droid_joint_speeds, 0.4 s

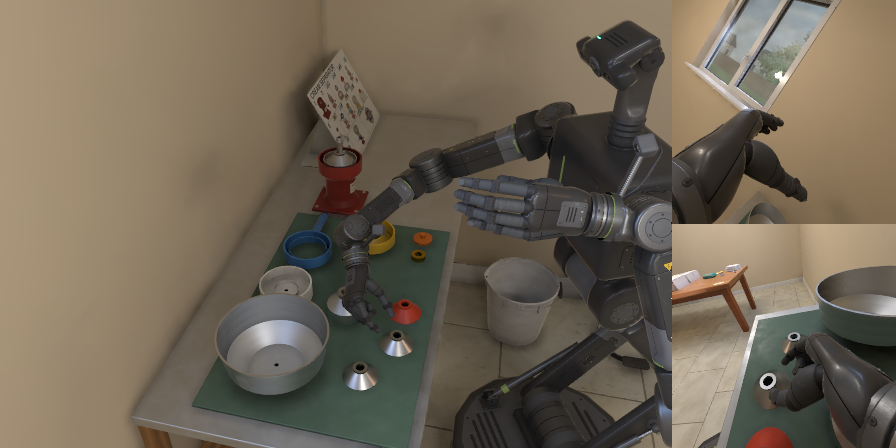R joints 62 23 -71 65 116 -56 -12, 494 24 67, -54 49 -68, 68 74 0, 27, tips 15 18 125, 15 76 126, 6 44 74, -10 40 66, -21 39 59. L joints 51 64 12 126 64 -65 95, 416 310 600, 66 -75 -10, -72 -59 -36, 96, tips 15 12 123, 21 -106 124, 4 -106 125, -13 -107 122, -28 -104 102. Torso joints 300. Base. Camera 718 999 1064, -10 -80 -59, -99 15 -3

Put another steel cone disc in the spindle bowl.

[-0.01, 0.01, -0.01, 0.03, -0.01, 0.02, 0.02, 0.72, 0.000, 0.000, 0.000, 0.000, 0.000, 0.000, 0.000, 0.000, 0.000, 0.000, 0.000, 0.000, 0.000, 0.000, 0.000, 0.00, 0.00, 0.00, 0.00, 0.00, 0.00, 0.00, 0.00, 0.000, 0.000, 0.000, 0.000, 0.000, 0.000, 0.000, 0.000, 0.000, 0.000, 0.000, 0.000, 0.000, 0.000, 0.000, 0.000, 0.000, 0.000, 0.000]
